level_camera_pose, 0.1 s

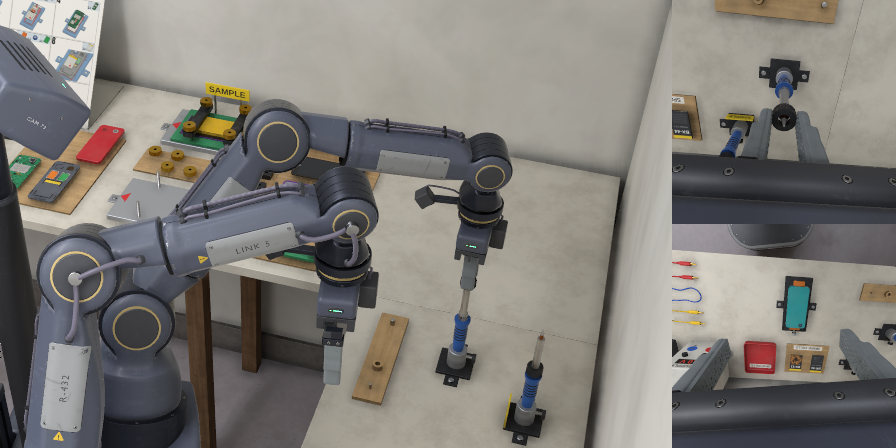R 43 1018 1019, 0 100 0, 12 0 99, 110. L 260 1176 1334, 0 100 0, 26 0 96, 24. Base. Camera 2181, 2 63 78, 100 -4 0
R511754505500600500512500599110 L565794583500600500526500596024 B500500500

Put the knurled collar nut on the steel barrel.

L565796584500600500526500596000
